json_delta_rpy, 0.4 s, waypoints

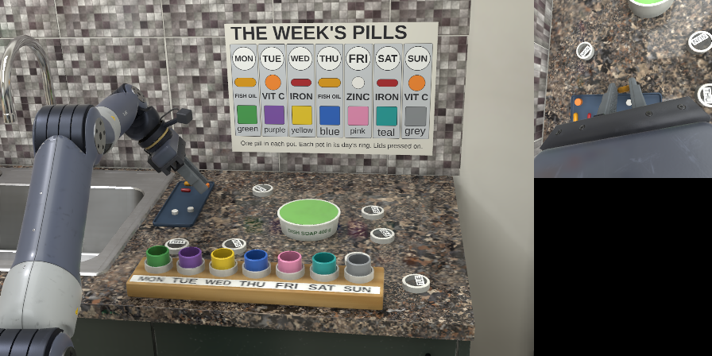R 719 -37 924, 17 -58 -79, -96 -28 -1, 23. Base. Camera -657 -502 1535, 90 21 -39, 21 -98 -4

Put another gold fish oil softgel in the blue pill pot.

{"arm": {"position": {"x": -134.7, "y": -87.3, "z": 34.9}, "rotation": {"roll": 0.4, "pitch": 0.0, "yaw": 0.8}, "grip": 0.00}, "base": {"forward": 0.1, "left": -0.2, "turn_left": 0.0}}
